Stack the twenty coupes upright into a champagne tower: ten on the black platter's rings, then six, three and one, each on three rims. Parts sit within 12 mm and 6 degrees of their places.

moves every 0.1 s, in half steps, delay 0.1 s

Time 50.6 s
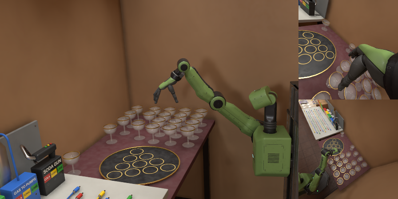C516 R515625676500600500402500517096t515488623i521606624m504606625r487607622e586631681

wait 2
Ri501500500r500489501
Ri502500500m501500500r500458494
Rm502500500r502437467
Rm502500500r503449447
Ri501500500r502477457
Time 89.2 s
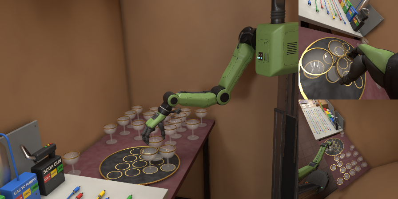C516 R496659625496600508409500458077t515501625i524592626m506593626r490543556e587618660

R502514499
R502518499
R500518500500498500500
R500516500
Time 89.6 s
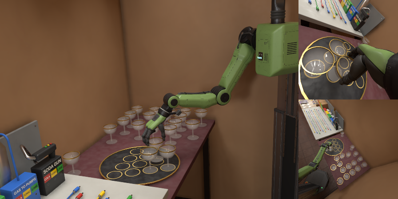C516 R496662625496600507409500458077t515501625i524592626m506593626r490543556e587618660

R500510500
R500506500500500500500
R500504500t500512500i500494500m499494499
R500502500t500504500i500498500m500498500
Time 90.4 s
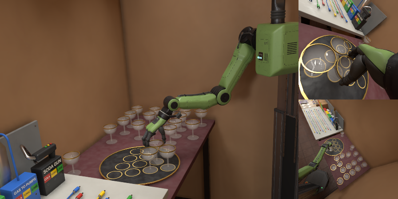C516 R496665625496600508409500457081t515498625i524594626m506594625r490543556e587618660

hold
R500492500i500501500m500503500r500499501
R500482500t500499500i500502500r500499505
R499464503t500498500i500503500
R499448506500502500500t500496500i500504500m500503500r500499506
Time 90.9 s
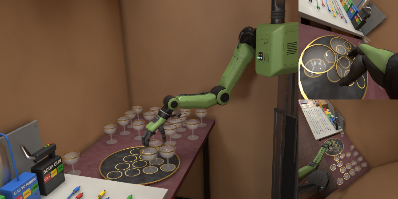C516 R496664625496600508409500457086t515497625i524597626m506598626r490542558e587618660

R491438520500508500500r500499505
R482436539500516500500r500499504
R472452565499524498500
R466472585497532499500r500500501
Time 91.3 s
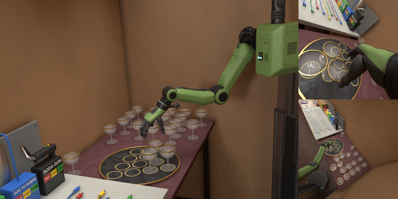C516 R494651629497600508407500463093t515493625i524601626m506601626r490540565e585617662

R466492597497536499500
R469504602497538499500
R473510604497538499500
R476512605497538499500
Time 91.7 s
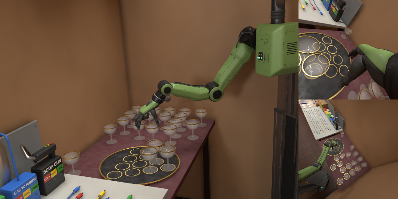C516 R487648649499600506401500488093t515493625i524601626m506601626r490540566e580614673

R480512604498538501500
R485512604498536501500
R490512605498536501500
R493512606498538501500
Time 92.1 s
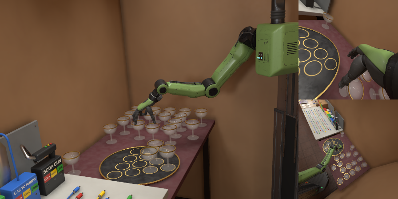C516 R483651671501600504401500516093t515493625i524601626m506601626r490540566e578612684

R498512605498538501500
R501510603498538501500
R506510600498538501500
R509510598498536501500
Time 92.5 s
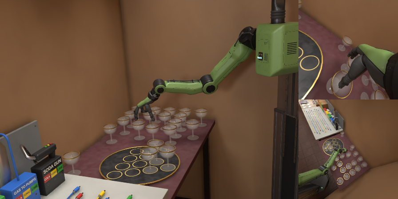C516 R482654693501600502410500543093t515493625i524601626m506601626r490540566e577609694

R511508590499534503500
R511506578499530503500
R511506555500520500500
R508504535500512500500
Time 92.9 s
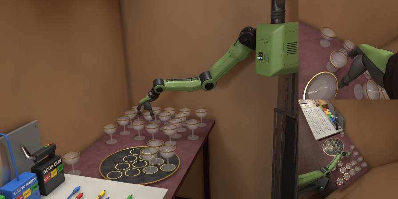C516 R484656712500600500424500565093t515493625i524601626m506601626r490540566e577606702

R505500516500506500500
hold
hold
hold
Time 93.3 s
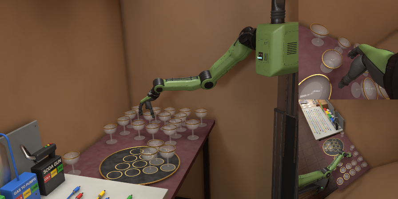C516 R485656717500600500428500569093t515493625i524601626m506601626r490540566e577606704

B503500498
B511500492
B523500483
B535499473
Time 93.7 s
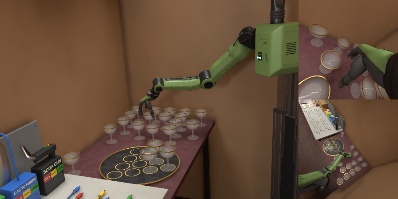C516 R484656718500600500429500570093t515493625i524601626m506601626r490540566e576606704

R493504500 B545499465
B553498460
R498502501500500500500 B560498456
B564497453
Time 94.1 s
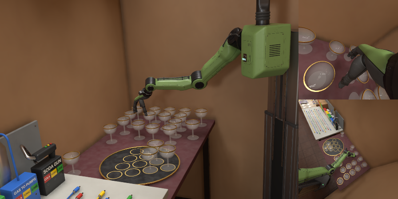C516 R473656731500600500436500577093t515493625i524601626m506601626r490540566e565606707

B566497452
B564497453
B561497456
B556498460
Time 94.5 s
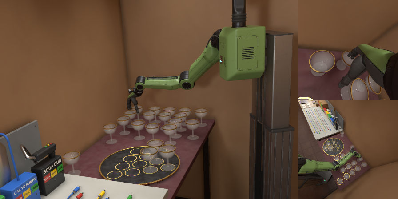C516 R461657750500600500448500586093t515493625i524601626m506601626r490540566e549606712

B549498466
B539499472
B528499480
B516499489
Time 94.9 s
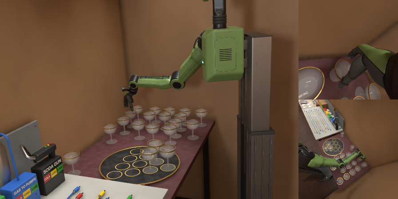C516 R453657763500600500457500590093t515493625i524601626m506601626r490540566e537606718

R505494497
hold
hold
R500500500
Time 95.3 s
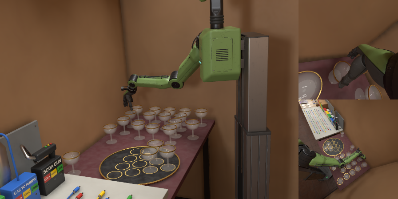C516 R453656765500600500458500591093t515493625i524601626m506601626r490540566e535606719

hold
hold
hold
hold
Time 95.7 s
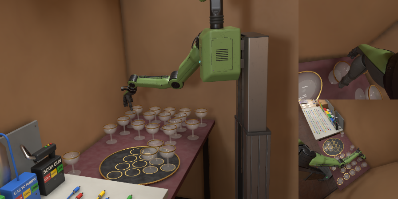C516 R453656765500600500458500591093t515493625i524601626m506601626r490540566e535606719

R506508499 B500500500
R510518501
R507524500
R503522501500496500500
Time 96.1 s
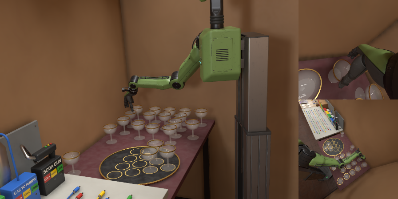C516 R454659765500600500458500591093t515493625i524601626m506601626r490540566e536606719

R502524499500494500500
R499526498500494500500t500503500i500497500m500496500
R499524498500496500500t500511500i500489500m500489500
R500518500500496500500i500489500m500489500
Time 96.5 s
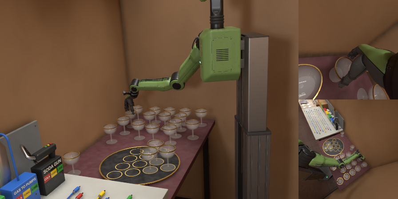C516 R454664765500600500455500589089t515495625i524598626m506599626r490540566e536607718

R500514500t500510500i500491500m500490500
R502510499500498500500t500504501i499502500m500499500
R502508499t500511502i499499501m500497500r500500497
Rt501517502i499495501m500494500
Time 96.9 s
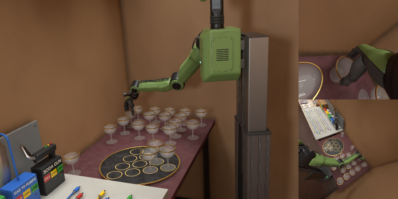C516 R454666765500600500453500588080t515499624i524594626m506594625r490540566e535607717

Rr500500497
Rt501516500i499492500m500491499r500500497
hold
R500494500500502500500r500500497
R500484500500504500500m500492500r500501497
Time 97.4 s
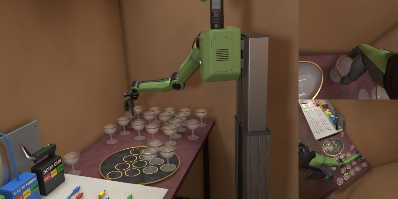C516 R454667765500600500453500588077t515501625i524593626m506593625r490540561e535607717

R500466500500506500500
R499448498500510500500r500501497
R497426495500512500500
R493408488500512500500
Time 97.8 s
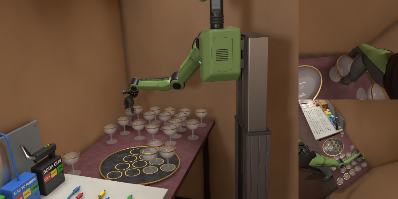C516 R455660765500600500457500590077t515501625i523593625m506594625r490541558e536607718

R487402472t500515501i500492501r500501499
R481408455500496500500
R476422435500484500500
R473438420500476500500
